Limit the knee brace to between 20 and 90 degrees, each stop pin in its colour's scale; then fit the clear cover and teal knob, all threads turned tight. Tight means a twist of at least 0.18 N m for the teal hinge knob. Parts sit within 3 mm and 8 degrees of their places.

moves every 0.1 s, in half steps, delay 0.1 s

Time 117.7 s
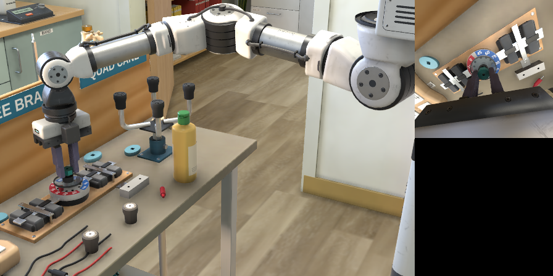C523 R425638521500600499580501560023e510567550

R501502504502618499500
R503500505502618499500e497486495
R503500505502618499500
R503500505502618499500e496484493
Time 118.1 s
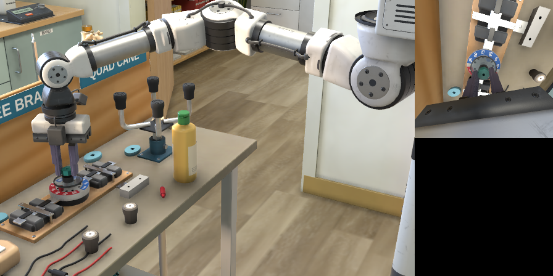C523 R424638521499600499599501483023e510565550

R505500505502618499500
R505500505503618497500e498484491
R507500506501618496500
R507500504501616496500e498482491
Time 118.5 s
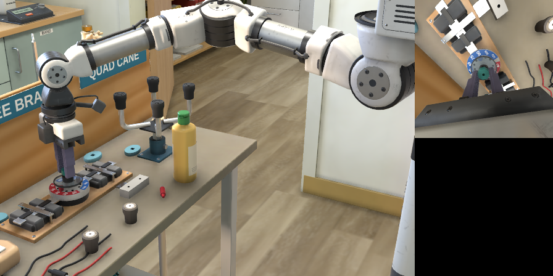C523 R424638522499600499555500417023e510562549

R507500504501616496500e496482491
R508500502501618496500e496484491
R508500502501618496500e500488494
R508500502501618498500e498486493
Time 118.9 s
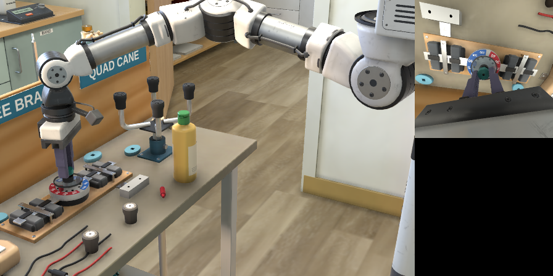C523 R424638522499600500478500402023e509559547

R508500502501618498500e498482491
R508500500501618498500e497480489
R506500500501616498500e499482489
R506500500501616498500
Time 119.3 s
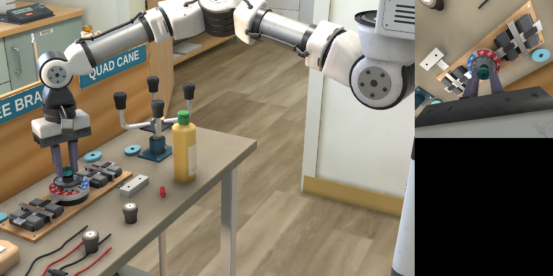C523 R424639522499600500414499449023e509556546

R506500500501618498500e498502499
R504500499501618498500
R504500499501618498500e498492493
R502500499501614498500
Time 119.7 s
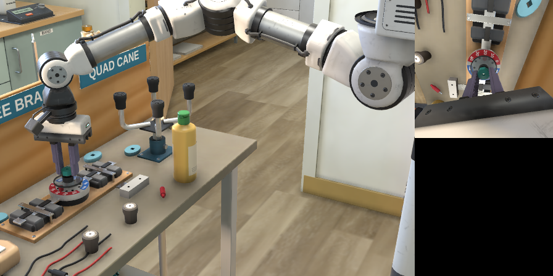C523 R425639522499600500404499528023e509555545

R502500499500598500500e497484489
R502500499500578500500
R500500500500546500500
R500500500
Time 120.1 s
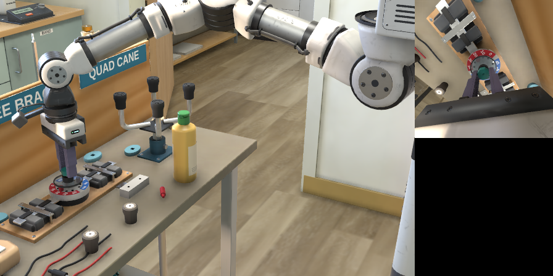C523 R425639522500600500439500579023e509552543

hold
hold
R500500500500500500512
hold
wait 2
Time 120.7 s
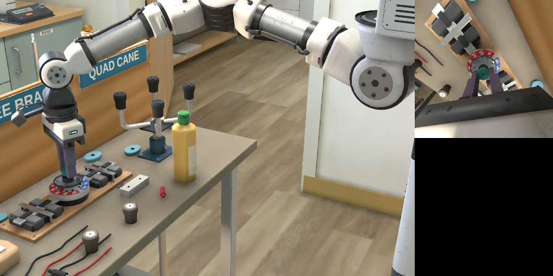C523 R425639522500600500442500581026e509552543

hold
hold
R500500500500486500500
R500500500500460500500e499504502
R500500500500428500500
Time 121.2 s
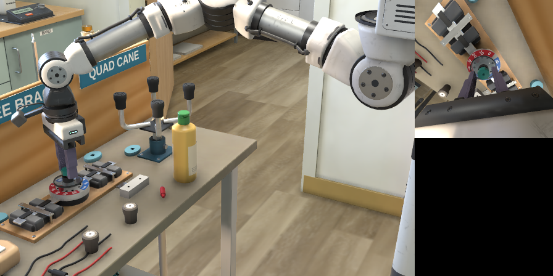C523 R425639522500600500439500579035e509552543

R500500500498402499500e502512509
R500500500499388498500
R500500500500382500500
R500500500500382500500e503516511
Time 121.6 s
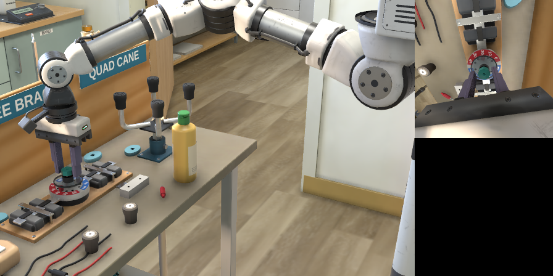C523 R425638522500600500405500530035e509554545

R502500501498382499500
R498500499498382499500e500516506
R500502500498382499500
R500500500500382500500e501510504
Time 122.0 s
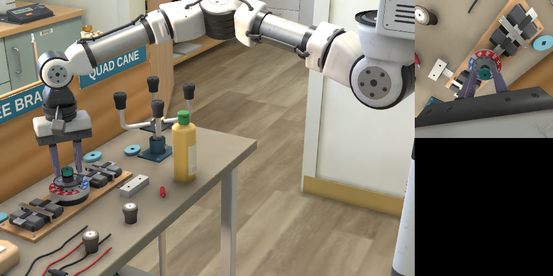C523 R425638522500600500413500451035e509558547

R500500500500382500500
R500500500500382500500e499512504
R500502500498382499500
R500500500498382499500e501512504
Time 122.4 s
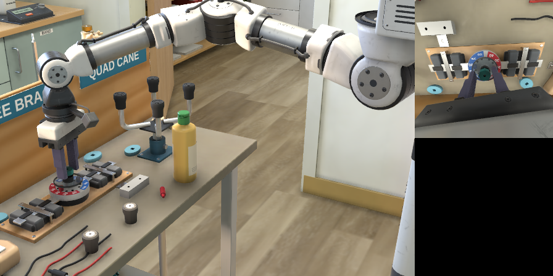C523 R425639522500600500477500403035e510561548

R500500500500382500500
R501500498500382500500e498510501
R501500498500382500500
R500500500500382500500e501512504
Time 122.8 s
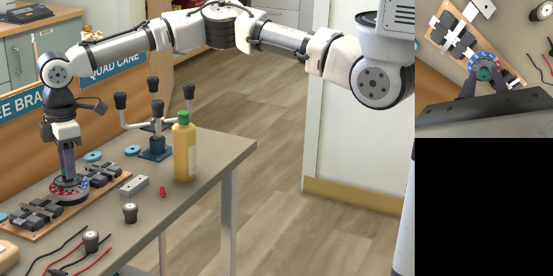C523 R425639522500600500555500417035e510564549

R500500500498382499500e499508502
R500500500498382499500
R500500500498382499500
R500500500500382500500e501508502
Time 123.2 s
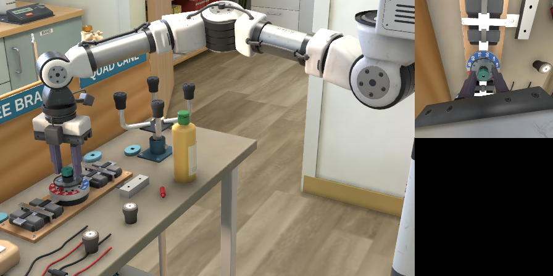C523 R425638522500600500599500483035e510566550

R500500500500382500500
R500498500500382500500e498504499
R500502500498382499500
R499500502498382499500e501508502
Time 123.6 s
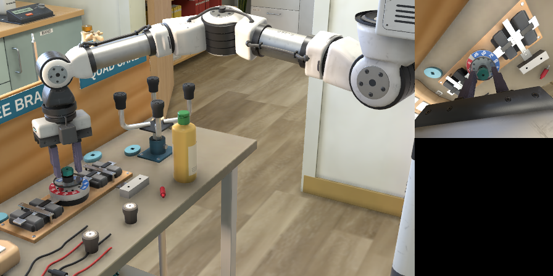C523 R425638522500600500580500561035e510568551

R500500500498382499500
R500500500500392500500e500502500
R500502500500410500500
R500500500500438500500
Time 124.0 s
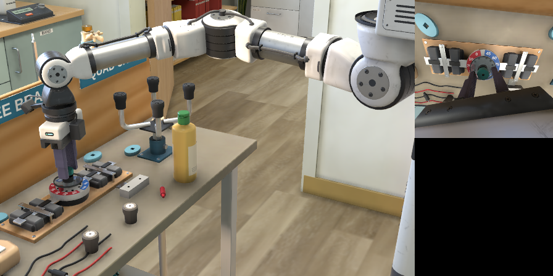C523 R425639522500600500512500599035e510570551

R500500500500470500500
hold
hold
R501500498500500500465
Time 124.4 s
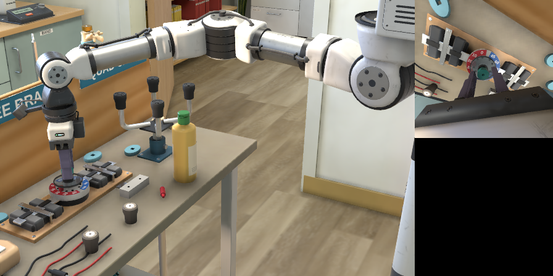C523 R425639522500600501484500599035e510570551

hold
R500500500
hold
hold
hold
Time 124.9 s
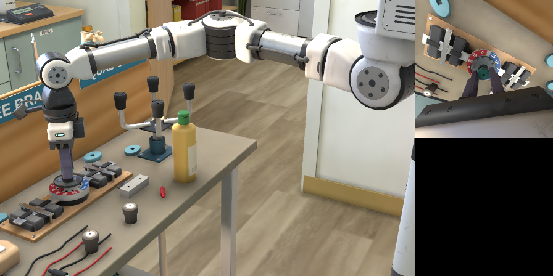C523 R425639522500600501484500599025e510570551

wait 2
R500500500500528500500
R500500500500558500500e499492498
R500500500500590500500
R499500502500608500500e499490498
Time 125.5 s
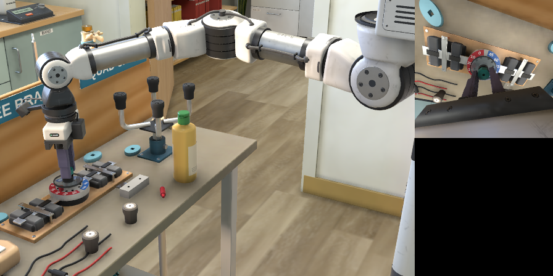C523 R425639522500600500510500600025e510570551

R499500502502618501500
R499500502502618501500e501486498
R499500502502620501500
R501500504502620501500
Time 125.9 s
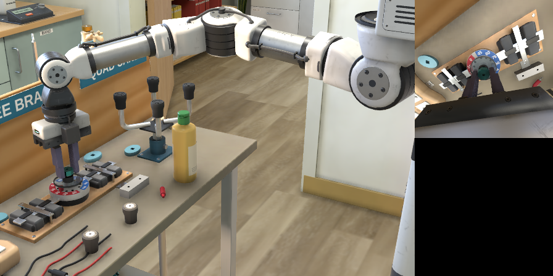C523 R425639522500600499578500562025e510568550

R501500504502620501500e500492500
R501500504504620499500
R503500505504620499500e501482496
R503498505502620499500
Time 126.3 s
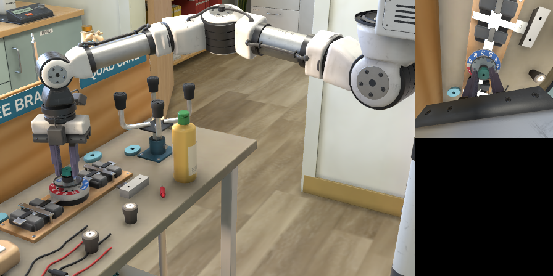C523 R425639521500600499599500484025e510567550

R505498505502620499500e497482495
R505498505502620499500
R505498504503620497500e500484494
R505498504503620497500
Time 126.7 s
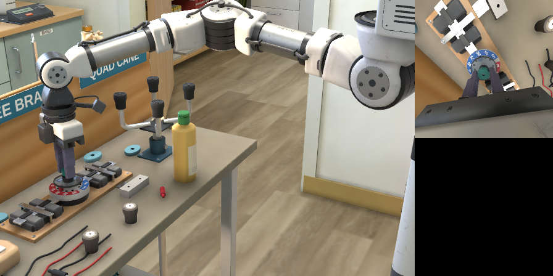C523 R424639522499600499555500416025e510564550

R507498504503620497500e498484493
R507498504503620497500e498480491
R508498502501620496500e498480491
R508498502501620496500e496484491
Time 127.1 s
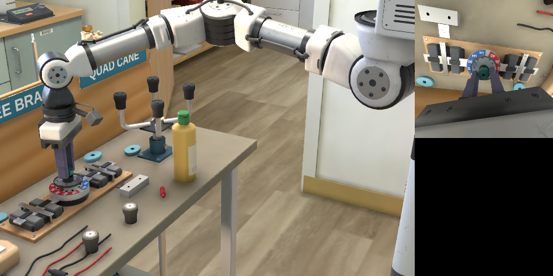C523 R424639522499600499475499403025e510562549

R506498502501620496500e498484491
R506498500501620496500
R506498500501620496500e497484489
R506498500501620496500
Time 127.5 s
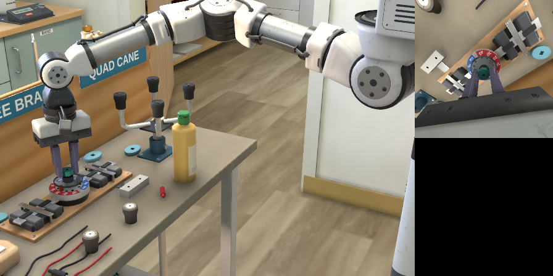C523 R424639522499600500411499454025e509559547

R506498500501620496500e494480484
R504498499501620498500
R504498499501620498500e494480484
R502498499501618498500
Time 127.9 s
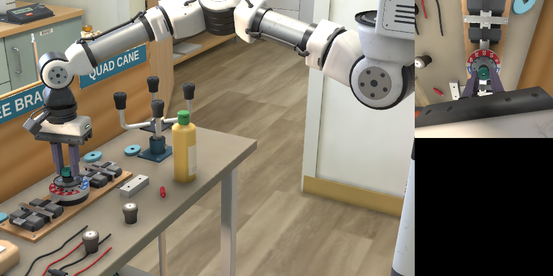C523 R425639522499600500406499535025e509555546

R502498499501602498500
R502498501501580498500e497488489
R502498501501546498500
hold
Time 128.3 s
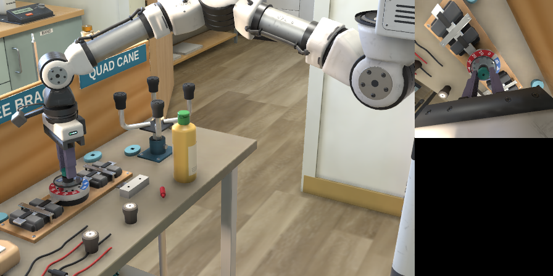C523 R425639522499600500446499584025e509552543

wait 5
R501496502
hold
hold
R502496501499500498511
hold
hold
hold
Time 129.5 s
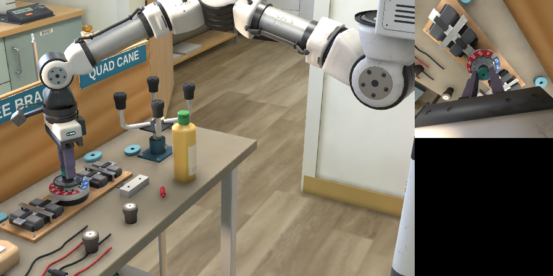C523 R425639522499600500449499586025e509551543

hold
hold
R498502499500486500500
R498500499500460500500
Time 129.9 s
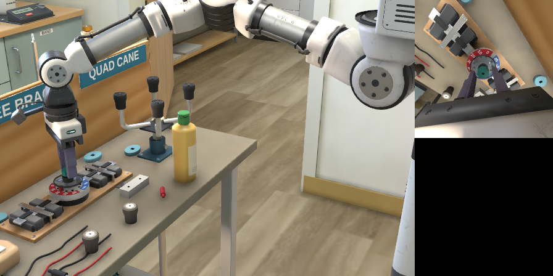C523 R425638522500600500449500586036e509551543

R500500500500428500500e500510506
R501500498498402499500
R501502498498386499500e501516511
R500502500498382499500
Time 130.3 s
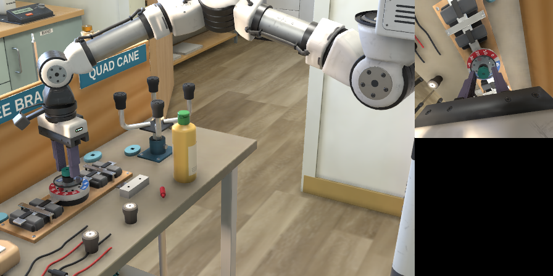C523 R425638522500600500417500556036e509554544

R500500500500380500500e502514509
R502500501500380500500
R500498500500380500500e500512506
R500500500498380499500
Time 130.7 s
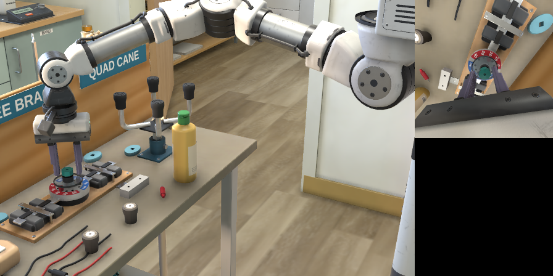C523 R425638522500600500403500477036e509557547

R500500500498380499500e500514506
R500502500498382499500
R500500500500382500500e499512504
R500500500500380500500
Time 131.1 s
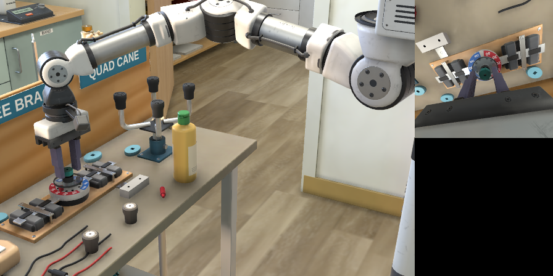C523 R425638522500600500451500413036e510560548

R500498500500380500500e499512504
R500500500500380500500
R501500498498380499500e498510501
R500502500498380499500
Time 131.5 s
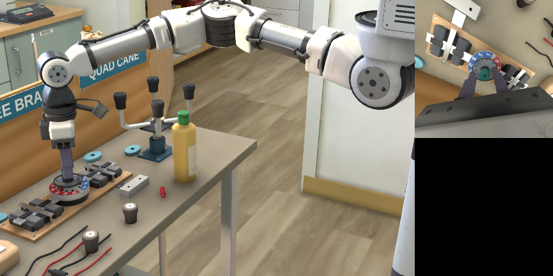C523 R425638522500600500532500405036e510563549

R500500500500380500500e498510501
R500500500500382500500
R500500500500382500500e499508502
R500500500498380499500
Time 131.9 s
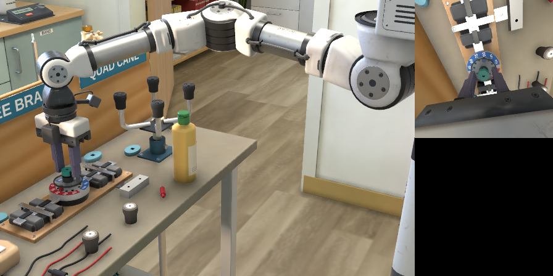C523 R425638522500600500591500459036e510566550

R500500500500380500500e499510502
R500500500500380500500e501508502
R500500500500380500500
R500500500498380499500e501506502
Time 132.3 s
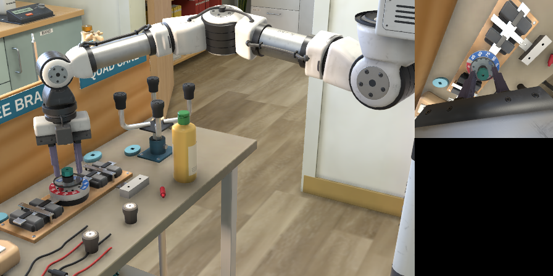C523 R425638522500600500592500540036e510568551

R500502500498380499500
R500500500498380499500e500502500
R500500500500392500500
R500500500500408500500
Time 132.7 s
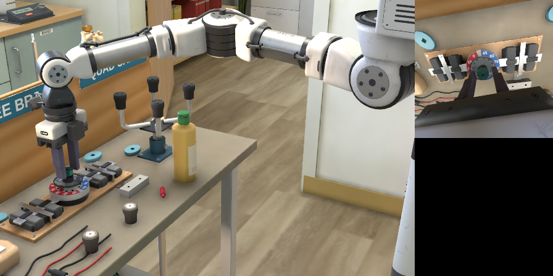C523 R425638522500600500532500595036e510569551

R500500500500436500500
hold
R498498499500492500500
R500500500
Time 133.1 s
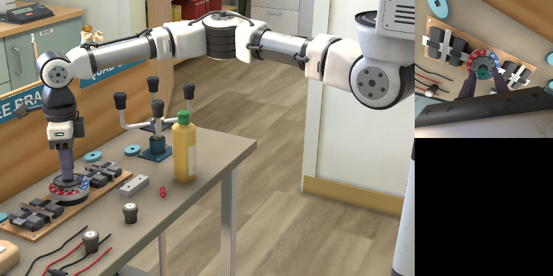C523 R425638522500600500486500599036e510571551

R500500500500500500464
hold
hold
hold
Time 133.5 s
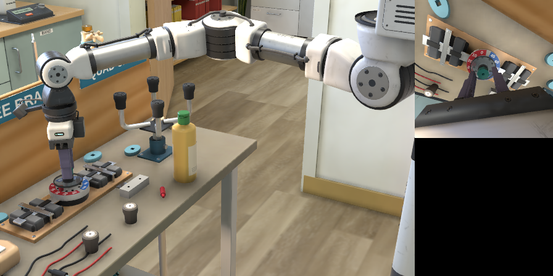C523 R425638522500600500486500599035e510571551

hold
hold
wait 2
R499500502500528500500e502494501
R499500502500558500500
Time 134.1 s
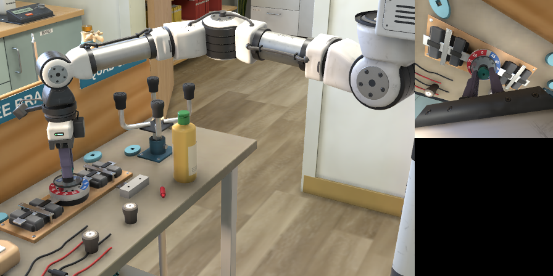C523 R425638522500600500487500599024e510571551

R499500502502590501500e499492498
R499500502502608501500
R499500502502618501500e501488498
R501500502502620501500
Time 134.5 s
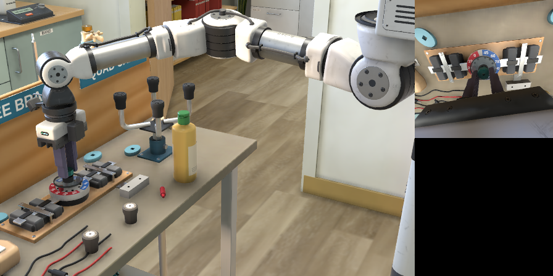C523 R425638522500600499548501588024e510570551

R501500504502622499500e499484496
R501500504502622499500
R501500504502622499500
R503500505502622499500e501488498
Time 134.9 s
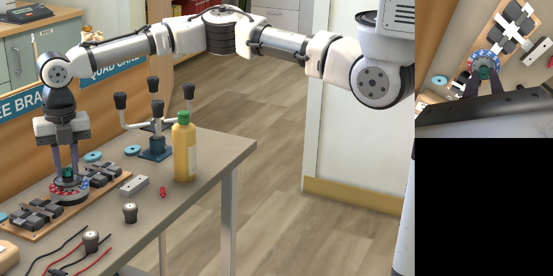C523 R425638521500600499597501524024e510567551

R503500505502622499500
R503500505503620497500e500484494
R505500505503620497500
R505500505503622497500e500484494
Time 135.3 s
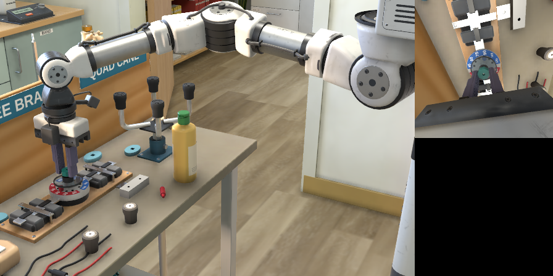C523 R424638521499600499584500445024e510566550

R505498505503622497500
R507498504501622496500e498484493
R507498504501622496500e498484493
R507498504501620496500e500484494
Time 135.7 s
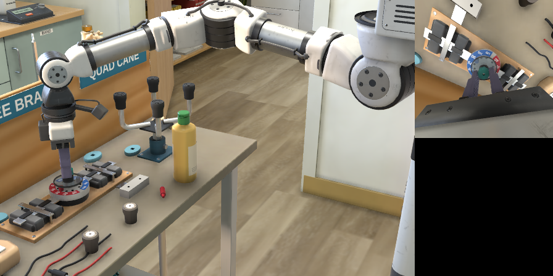C523 R424638522499600500515500401024e510563549

R508498502501620496500e500486494
R508498502501622498500e498484493
R508498502501622498500e498484493
R506498502501620498500e498482491
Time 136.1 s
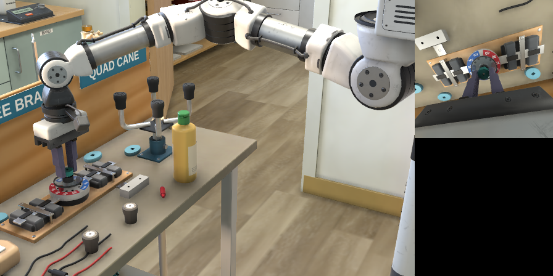C523 R424638522499600500437499422024e509560548

R506498500501620498500
R506498500501622498500e498484491
R506498500501622498500
R504498499501620498500e497484489
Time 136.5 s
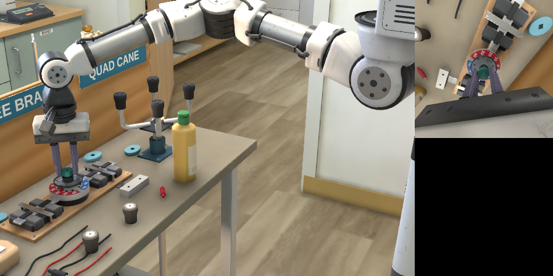C523 R425639522499600500400499494024e509557547

R504498499501620498500e497480487
R504498501501618498500
R502498501501602498500e498482485
R502498501500580500500
